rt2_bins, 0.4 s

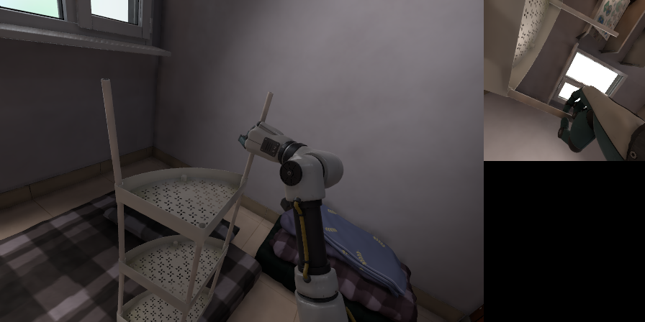R 811 -377 847, 89 -41 -19, 43 89 11, 0, tips 15 36 105, 19 58 108, 6 44 65, -9 41 58, -20 38 54. Base. Head -29 1. Camera 335 -47 1064, 75 -48 -45, -42 -88 24

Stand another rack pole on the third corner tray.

0 143 122 127 140 160 130 254 128 128 128 128 128 128 128 128 128 128 128 128 128 128 128 128 128 128 128 128
